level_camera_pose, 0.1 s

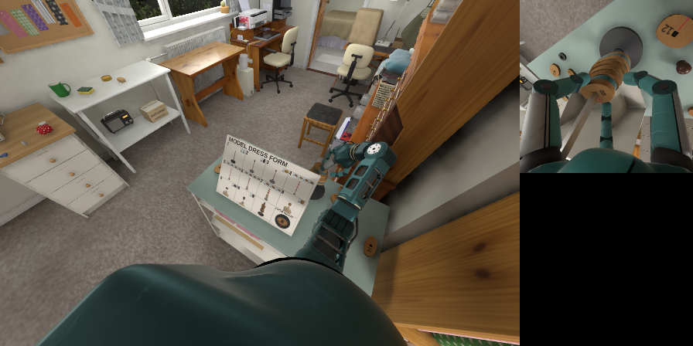R 284 576 471, -33 92 19, -2 19 -98, 58, tips 0 -37 152, 32 19 152, -32 19 152. Base. Head 32 52. Camera 1532, 0 79 61, 100 0 0
R571644368467592519498519402058t500500500i500500500m500500500 B500500500 E500500

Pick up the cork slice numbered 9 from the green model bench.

R571643368467592519498519402061t500497500i502501500m498501500 E499500
